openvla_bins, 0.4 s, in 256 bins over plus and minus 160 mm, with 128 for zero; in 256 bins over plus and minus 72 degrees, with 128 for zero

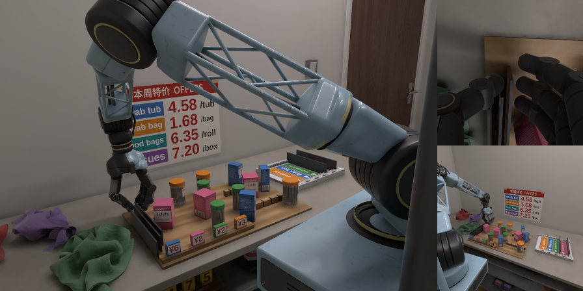R -263 180 1011, 12 94 32, 83 -27 49, 14, tips 0 -20 176, 30 18 178, 0 18 178, -30 18 178. Camera 499, -4 -96 -28

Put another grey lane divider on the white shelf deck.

128 128 128 128 128 128 0 128 134 128 128 128 128 128 122 128 128 128 128
